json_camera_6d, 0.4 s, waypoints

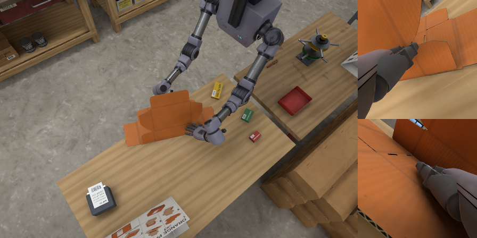R -41 3 1592, 16 69 70, 43 59 -68, 29, tips 56 104 74, 30 142 98, 5 153 102, -20 145 98, -44 122 86. L 133 116 1427, -2 51 86, 67 64 -37, 29, tips 56 -104 74, 31 -145 94, 5 -151 106, -20 -145 97, -44 -120 88. Base. Camera 2190, 5 -43 -90
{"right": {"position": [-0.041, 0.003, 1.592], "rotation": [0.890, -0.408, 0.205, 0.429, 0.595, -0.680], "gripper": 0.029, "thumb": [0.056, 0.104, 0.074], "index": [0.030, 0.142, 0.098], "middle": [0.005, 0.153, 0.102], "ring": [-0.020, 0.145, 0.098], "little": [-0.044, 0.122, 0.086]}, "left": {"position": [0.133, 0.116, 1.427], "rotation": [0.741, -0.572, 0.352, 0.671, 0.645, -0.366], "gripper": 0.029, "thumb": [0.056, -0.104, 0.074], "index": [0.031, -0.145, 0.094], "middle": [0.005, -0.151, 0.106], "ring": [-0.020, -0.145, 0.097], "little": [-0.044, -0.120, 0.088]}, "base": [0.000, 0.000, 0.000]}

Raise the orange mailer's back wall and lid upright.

{"right": {"position": [-0.040, 0.001, 1.611], "rotation": [0.896, -0.411, 0.169, 0.421, 0.664, -0.617], "gripper": 0.014, "thumb": [0.055, 0.104, 0.074], "index": [0.029, 0.135, 0.105], "middle": [0.005, 0.138, 0.116], "ring": [-0.019, 0.134, 0.108], "little": [-0.044, 0.122, 0.086]}, "left": {"position": [0.128, 0.103, 1.458], "rotation": [0.745, -0.585, 0.322, 0.667, 0.646, -0.371], "gripper": 0.028, "thumb": [0.056, -0.104, 0.074], "index": [0.031, -0.144, 0.096], "middle": [0.005, -0.153, 0.103], "ring": [-0.020, -0.145, 0.097], "little": [-0.045, -0.122, 0.085]}, "base": [0.000, 0.000, 0.000]}
